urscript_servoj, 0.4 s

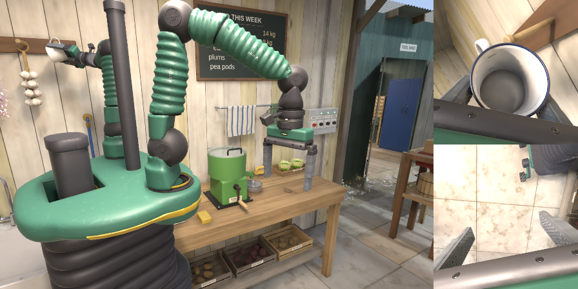R joints 46 2 -1 121 0 57 -47, 284 -433 1400, 0 0 -100, 0 100 0, 110. L joints 37 6 -45 93 72 -51 65, -29 756 1845, -63 75 20, 46 57 -69, 81. Torso joints 992. Base. Camera -230 -722 1643, 65 72 -25, 74 -67 -2
servoj([0.8011, 0.0372, -0.0139, 2.1094, -0.0001, 0.9965, -0.8150]) # right
rq_move(0) # right
servoj([0.6508, 0.0992, -0.7787, 1.6301, 1.2646, -0.8891, 1.1406]) # left
rq_move(68) # left
set_torso([0.992])
set_base([0.000, 0.000, 0.0000])

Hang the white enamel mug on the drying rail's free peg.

servoj([0.8034, 0.0378, -0.0159, 2.1075, 0.0010, 0.9980, -0.8198]) # right
servoj([0.6848, 0.2656, -0.8647, 1.4818, 1.3832, -0.7688, 1.1408]) # left
rq_move(91) # left
set_base([0.000, 0.000, -0.0006])
